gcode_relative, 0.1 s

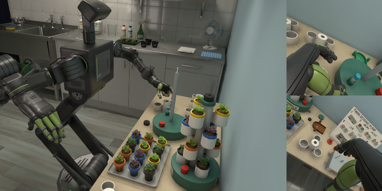R 202 -581 315, 0 -2 -100, 100 -1 0, 96, tips 15 -12 123, 21 106 124, 4 106 125, -13 107 122, -28 104 102. L 432 187 135, 38 -79 -48, -90 -44 3, 62, tips 15 -8 124, 23 -85 126, 7 -86 125, -10 -40 66, -21 -39 60. Base. Camera 649 -1027 734, -26 86 -44, 95 32 6

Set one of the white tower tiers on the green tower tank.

T2 G91 G1 X0.0 Y7.8 Z2.7 A3.2 B1.1 C-2.1 S62.9
